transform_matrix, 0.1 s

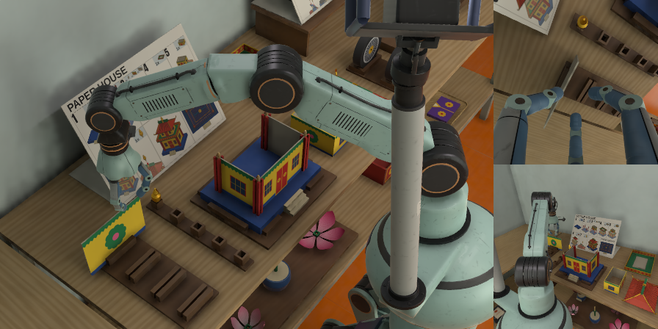R 503 376 179, -5 0 -100, -100 5 5, 42, tips 0 -29 147, 25 14 146, -25 15 146. Base. Camera -365 1042 1394, 43 -54 -72, -78 -62 0
matrix: -0.046 -0.998 -0.053 0.503 -0.999 0.046 -0.003 0.376 0.005 0.053 -0.999 0.179; gripper: 0.042; thumb: 0.000 -0.029 0.147; index: 0.025 0.014 0.146; middle: -0.025 0.015 0.146
base: 0.000 0.000 0.000

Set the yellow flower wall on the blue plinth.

matrix: -0.005 -0.999 -0.045 0.512 -1.000 0.005 0.002 0.407 -0.002 0.045 -0.999 0.170; thumb: 0.000 -0.028 0.146
